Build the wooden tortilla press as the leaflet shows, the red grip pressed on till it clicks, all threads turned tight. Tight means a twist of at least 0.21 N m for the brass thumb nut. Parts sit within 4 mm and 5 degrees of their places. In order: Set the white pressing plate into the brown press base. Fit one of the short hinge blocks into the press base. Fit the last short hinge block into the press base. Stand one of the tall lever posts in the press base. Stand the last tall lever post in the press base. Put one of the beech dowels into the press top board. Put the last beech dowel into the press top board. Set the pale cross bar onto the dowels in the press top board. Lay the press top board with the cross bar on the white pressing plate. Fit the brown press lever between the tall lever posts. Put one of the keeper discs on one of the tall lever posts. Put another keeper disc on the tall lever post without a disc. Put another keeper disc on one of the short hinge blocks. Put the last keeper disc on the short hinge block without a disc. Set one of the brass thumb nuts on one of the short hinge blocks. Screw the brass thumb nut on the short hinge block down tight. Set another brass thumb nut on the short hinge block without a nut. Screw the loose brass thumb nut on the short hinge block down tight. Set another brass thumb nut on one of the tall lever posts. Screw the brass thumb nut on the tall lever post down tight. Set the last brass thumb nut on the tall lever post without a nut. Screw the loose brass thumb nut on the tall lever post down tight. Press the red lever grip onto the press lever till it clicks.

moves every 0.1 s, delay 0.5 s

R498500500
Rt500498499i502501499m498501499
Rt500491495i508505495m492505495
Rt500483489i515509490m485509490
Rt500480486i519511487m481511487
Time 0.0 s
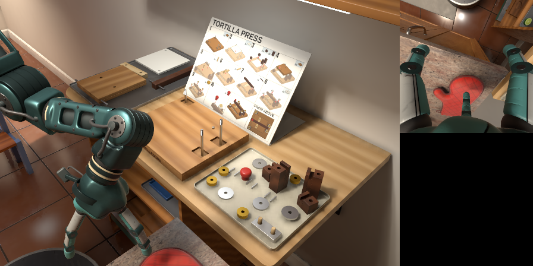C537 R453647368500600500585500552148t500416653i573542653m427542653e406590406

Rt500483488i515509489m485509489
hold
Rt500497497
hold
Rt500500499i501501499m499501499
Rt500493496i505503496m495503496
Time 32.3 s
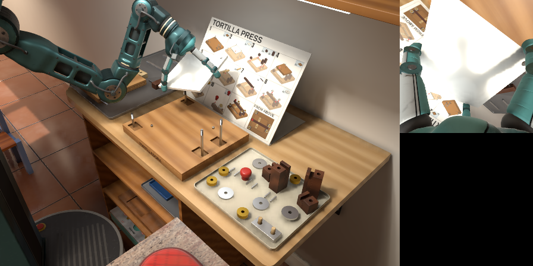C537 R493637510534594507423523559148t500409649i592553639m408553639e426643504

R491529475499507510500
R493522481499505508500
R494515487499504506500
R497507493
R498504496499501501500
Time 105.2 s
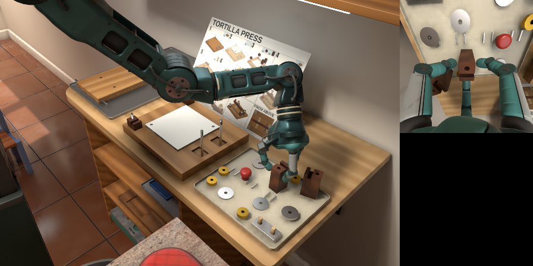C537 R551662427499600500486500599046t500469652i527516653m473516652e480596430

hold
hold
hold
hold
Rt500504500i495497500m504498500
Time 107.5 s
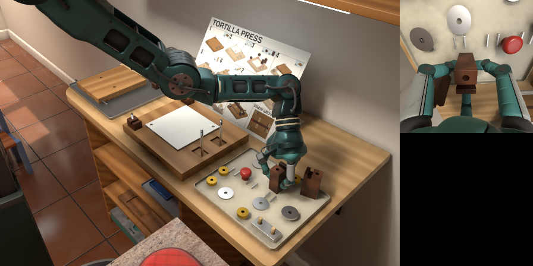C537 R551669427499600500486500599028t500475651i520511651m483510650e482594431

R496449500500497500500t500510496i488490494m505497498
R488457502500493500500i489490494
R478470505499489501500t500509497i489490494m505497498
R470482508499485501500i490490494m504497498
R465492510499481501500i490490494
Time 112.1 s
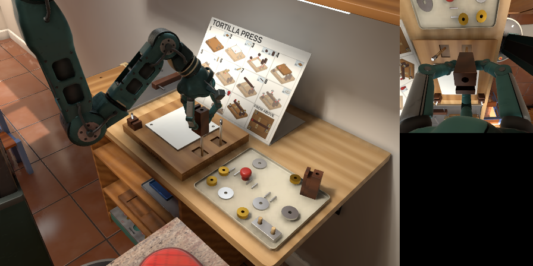C537 R496644457503600498402502482029t500475652i520511651m482510651e425621423

R498513498t501513495i488487492m503497498
R499507498501500501500t501512495i488487492m503497498
R500504498t501510496i490488494m502497499
R501502499500500500500t501510496i490488494m502497499
R501502499499500498500t501511496i490487494m502497499
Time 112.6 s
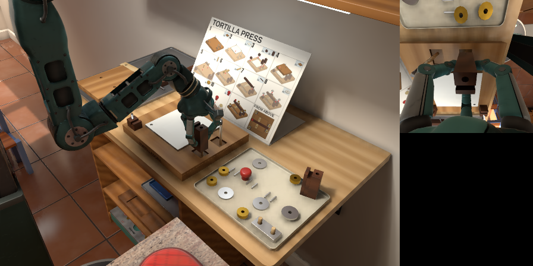C537 R495659457503600498402502482029t500475652i520511651m482510651e419622419

R503502498500500496500t501512495i490487493m502497499
R503502498t501511495i490487493m502497499
R501501498t501510496i490487494m502497499
R499501499500500501500t501510496i489487494m502497499
R497501499500500503500t501512495i488487493m503496498
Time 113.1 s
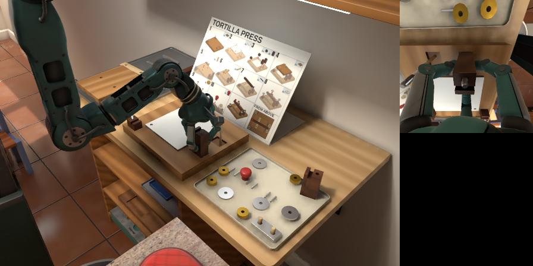C537 R496662457502600498402502482029t500475652i519511651m482510651e419622419

R498501499500500503500t501512495i487486492m503496498
R500502498t501511496i489486493m503497499
R500503498500500499500t501510496i489487493m502497499
R499504498t501510496i489487493m502497499
Rt501510496i489487493m502497499
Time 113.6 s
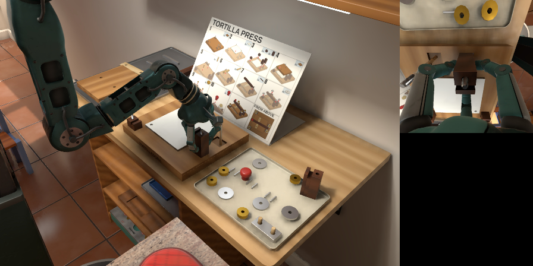C537 R496663457505600498402504482029t500475651i520511651m482510651e418622419

Rt501510496i490487494m502497499
Rt501510496i490487494m502497499
Rt501510496i490487494m502497499
R499501499t501510496i490488494m502497499
Rt500505498i495494497m501499499
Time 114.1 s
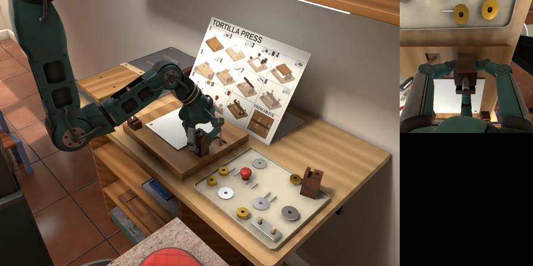C537 R496664457503600498402503482029t500475652i520511651m482510651e418622419

Rt500501500i499500500m501500500
Rt500499500i501500500m499501500
Rt500499500i501501500m498501500
Rt500498500i501501500m497501500
Rt500497500i502501500m497502500
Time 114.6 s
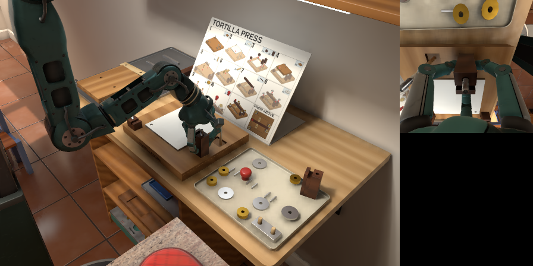C537 R496664457503600498402503482029t500475652i520511651m482510651e418622419

Rt500494500i505503500m493504501
Rt500496500i505503500
Rm495503501
Ri502501501m497502501
hold
hold
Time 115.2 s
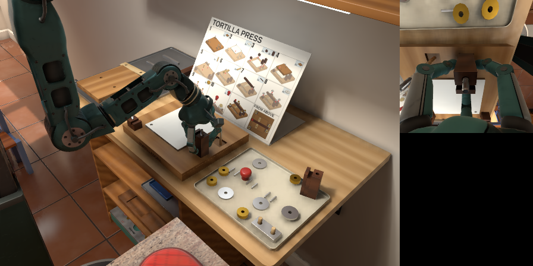C537 R496664457503600498402503482036t500471652i523513652m479512651e418622419

R499495498
R499485498
R499476499
R499472499
R500471499
R500471498
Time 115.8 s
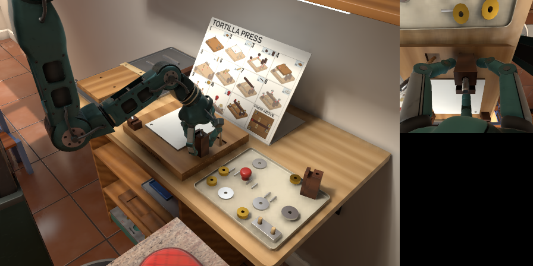C537 R496664457503600498402503482047t500468652i528516653m473516653e418622419

R508475494500502501500
R522483488501505501500
R536491481501509501500
R544496476500511500500
R549498474500512500500
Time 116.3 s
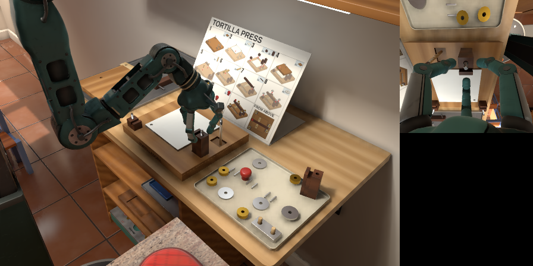C537 R496651457503600498402503482047t500468652i528516653m473516653e421622421

R549499474500512500500
R549498474501512500500
R549498474500512500500
R549498474500512499500
R549498474500511499500
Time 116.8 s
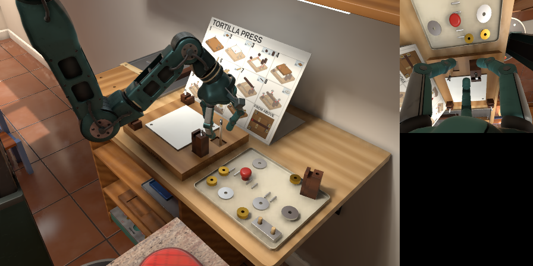C537 R511644449502600498400502495047t500468652i528516653m473516653e434620426

R548498474501511499500
R547498475500512500500
R544498476500512500500
R541498478500510499500
R534498481500509499500
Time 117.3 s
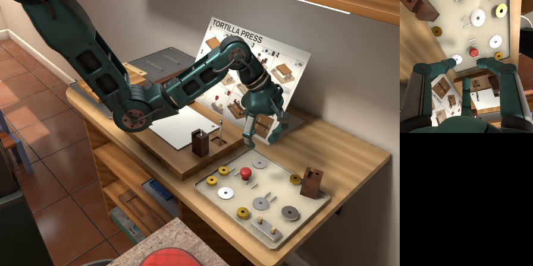C537 R537643436500600499401501516047t500468652i528516653m473516653e455614427

R527498484500507499500
R520499488500506499500
R513499491500504499500
R506499495500502499500
R501499497500501499500
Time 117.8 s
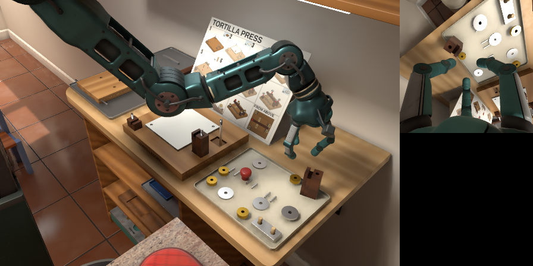C537 R561642424499600500406499535047t500468652i528516653m473516653e476601424

hold
hold
R497500499
R497505499e512490506
R497513499e512498506
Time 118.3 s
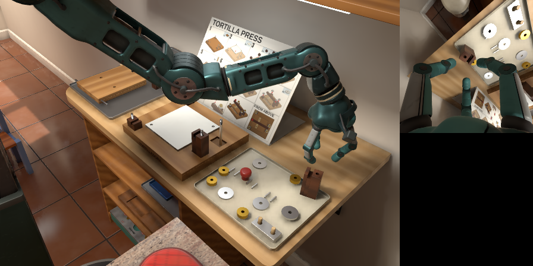C537 R571641419499600500409500542047t500468652i528516653m473516653e485591422

R497521499e512504506
R497524499e512506506
R498522498e512505505
R497517498e512505505
R497508498e512499505
hold
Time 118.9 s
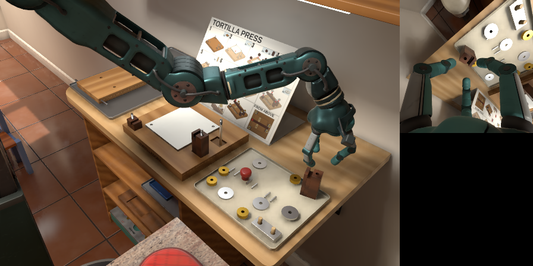C537 R570645419500600500409500542047t500468652i528516653m473516653e485594422

hold
hold
hold
R496503501500503500500
R495507502500506500500
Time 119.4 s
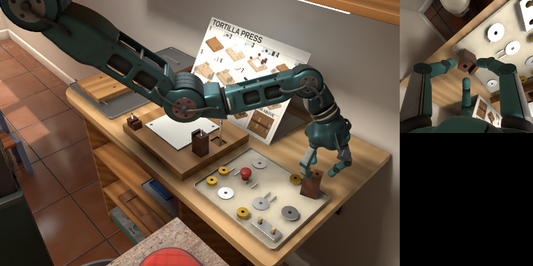C537 R571653419500600500409500542047t500468652i528516653m473516653e485604422

R494514502500506500500
R494521501500504500500
R495525500
R495525499
R496521498
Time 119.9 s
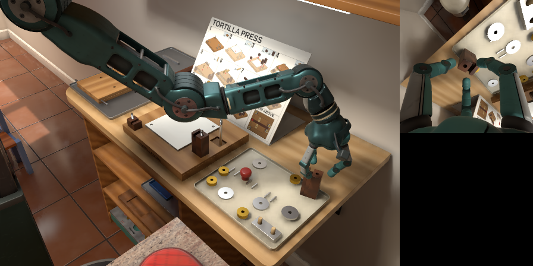C537 R570654420500600500410500545047t500468652i528516653m473516653e485603422

R495515498
R495507498
hold
hold
hold
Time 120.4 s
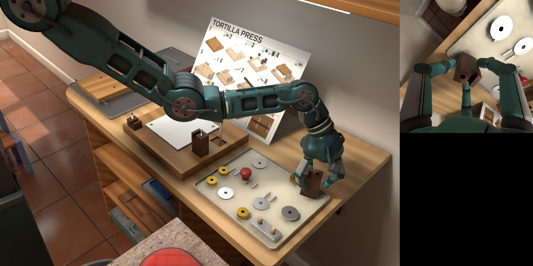C537 R570666421499600500413499549047t500468652i528516653m473516653e485604423

Rt500504501i495497500m505497500
hold
Rt500505500i495497500
Rt500502499i498499499
Rt500506498i493496497m507496497
Rt500510497i488493495m512493495
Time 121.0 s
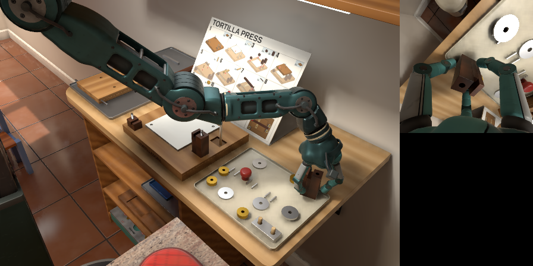C537 R570669421500600500413500549047t500468652i527516653m473516653e485604423

Rt500509497m511494495
Rt500508497i488493495m512493495
Ri488493495
hold
Rm511494495
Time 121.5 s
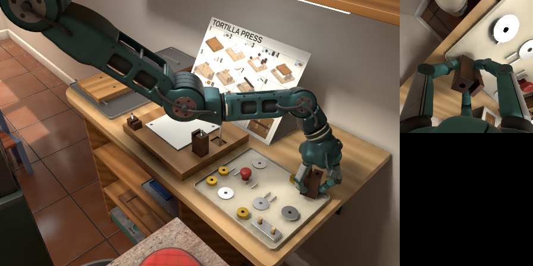C537 R570669421500600500413500549034t500474652i522513652m478512652e485604423

Rt500506498i489494495
hold
R496496498
R496490498e514475505
R495482498e514467505
R495474498e513462505
R495469498e512462505
R495472498t500507497i487494495m512494495e513462505
R496475498i487494494m513494494e514461506
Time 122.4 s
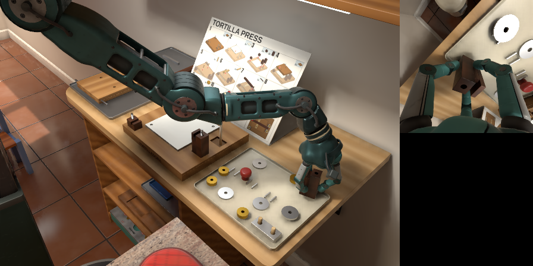C537 R570669421500600500413500549031t500477651i521512652m479512652e485604423

R496478499i487494494m513494494e514461506
R496477499i487494494m513494494e514461506
R496477498t500507497i486493494m514494494e514461506
R496480498500501499500t500508497i486493494m514494494e515460505
R496488498i485493494m514494494e515466506
